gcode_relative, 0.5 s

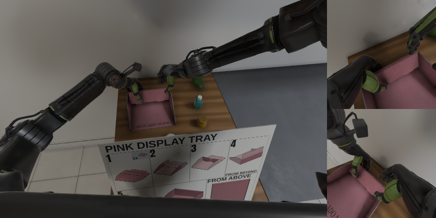R 532 18 107, -8 27 -96, 87 49 7, 41, tips 15 19 124, 21 75 126, 4 75 125, -12 76 122, -27 78 109. L 532 123 32, -21 -41 -89, -96 -8 26, 33, tips 15 -22 124, 21 -69 125, 4 -70 125, -12 -68 121, -28 -67 110. Base. Head 2 56. Camera 95 3 575, 56 2 -83, 3 -100 0

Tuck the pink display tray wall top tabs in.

T1 G91 G1 X18.5 Y3.4 Z-37.1 A2.3 B6.7 C-10.5 S41.3
T2 G91 G1 X-0.9 Y0.5 Z-6.2 A1.1 B-6.9 C2.8 S27.1
T2 M100 (thumb) 0.3 -3.1 0.1
T2 M100 (index) 0.1 1.1 0.6
T2 M100 (little) 0.0 1.2 -0.5
